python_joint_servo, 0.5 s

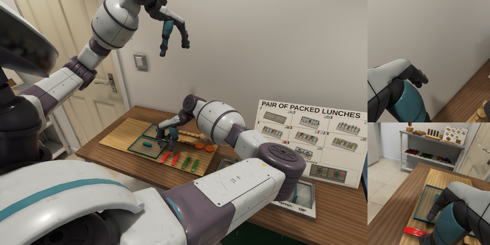R joints 92 16 -86 87 107 -66 -33, 564 195 73, -31 -7 -95, -20 98 -1, 18, tips 21 31 154, 23 85 155, 9 55 92. L joints 101 44 -42 106 62 -108 43, 719 240 488, 0 0 -100, -100 0 0, 119, tips 22 14 152, 30 -130 154, 6 -130 154. Torso joints 500. Base. Camera 88 -388 716, 59 57 -57, 66 -75 -6
right.servo_j([1.610, 0.271, -1.503, 1.518, 1.875, -1.146, -0.572])
right.gripper.move(0.018)
right.move_thumb(0.021, 0.031, 0.154)
right.move_index(0.023, 0.085, 0.155)
right.move_middle(0.009, 0.055, 0.092)
left.servo_j([1.766, 0.776, -0.741, 1.845, 1.078, -1.882, 0.753])
left.gripper.move(0.119)
left.move_thumb(0.022, 0.014, 0.152)
left.move_index(0.030, -0.130, 0.154)
left.move_middle(0.006, -0.130, 0.154)
torso.move(0.500)
base.move(0.000, 0.000, 0.000)

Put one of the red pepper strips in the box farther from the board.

right.servo_j([1.597, 0.263, -1.509, 1.503, 1.858, -1.143, -0.592])
right.gripper.move(0.011)
right.move_thumb(0.021, 0.036, 0.153)
right.move_index(0.023, 0.079, 0.155)
right.move_middle(0.008, 0.055, 0.093)
left.servo_j([1.765, 0.776, -0.740, 1.845, 1.078, -1.880, 0.753])
